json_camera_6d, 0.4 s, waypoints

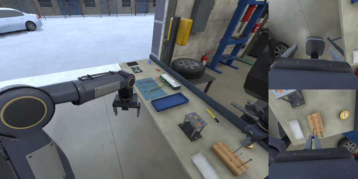R 503 242 483, 0 79 62, 99 -9 12, 9. L -40 133 593, 0 79 61, 100 5 -7, 110. Base. Camera 686, 0 -79 -62
{"right": {"position": [0.503, 0.242, 0.483], "rotation": [-0.150, -0.609, 0.779, 0.989, -0.092, 0.119], "gripper": 0.009}, "left": {"position": [-0.040, 0.133, 0.593], "rotation": [0.086, -0.612, 0.786, 0.996, 0.054, -0.068], "gripper": 0.110}, "base": [0.000, 0.000, 0.000]}

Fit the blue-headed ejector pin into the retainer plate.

{"right": {"position": [0.423, 0.123, 0.547], "rotation": [-0.151, -0.607, 0.780, 0.988, -0.090, 0.122], "gripper": 0.000}, "left": {"position": [-0.040, 0.133, 0.593], "rotation": [0.086, -0.611, 0.787, 0.996, 0.053, -0.068], "gripper": 0.110}, "base": [0.000, 0.000, 0.000]}
